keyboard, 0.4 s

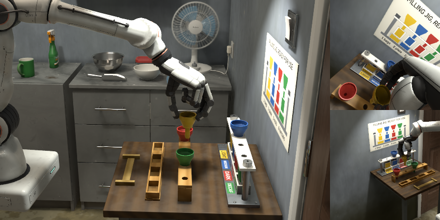R 76 506 1309, 1 100 0, 100 -1 -4, 49, tips 21 31 177, 34 101 178, 9 101 178, -14 58 83, -31 58 75. Base. Camera 694, 0 35 94, 100 -1 0

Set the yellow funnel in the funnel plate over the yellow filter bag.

> d75 r27 w26 x15 ring 0 1 -1 little -1 0 -1
